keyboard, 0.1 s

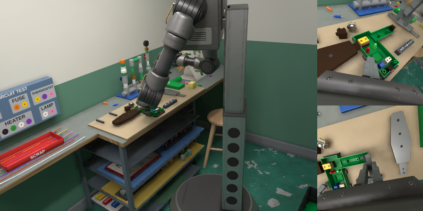R -41 673 1809, -17 98 12, 62 1 78, 13. L -133 734 1585, -8 62 78, 99 0 10, 0. Base. Camera 797, -3 41 91, 100 8 0

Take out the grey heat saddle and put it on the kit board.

R> d4 f18 w4 x13
